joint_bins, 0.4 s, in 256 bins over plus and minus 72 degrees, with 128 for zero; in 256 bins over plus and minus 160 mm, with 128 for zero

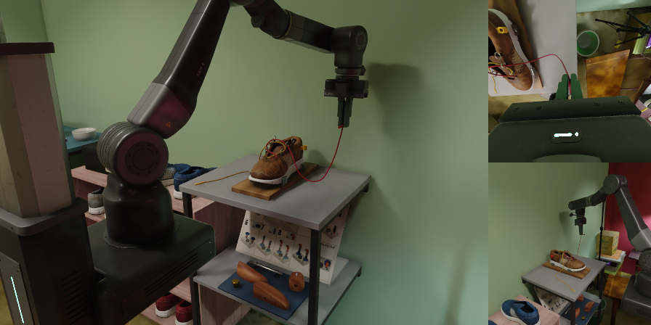R joints 19 45 59 -2 80 -19, 600 -261 1017, -6 -1 -100, 0 -100 1, 5. Torso joints 451. Base. Camera -422 -623 1253, 78 54 -32, 57 -82 -3

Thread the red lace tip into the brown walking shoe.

118 120 148 130 111 214 1 128 128 128 128
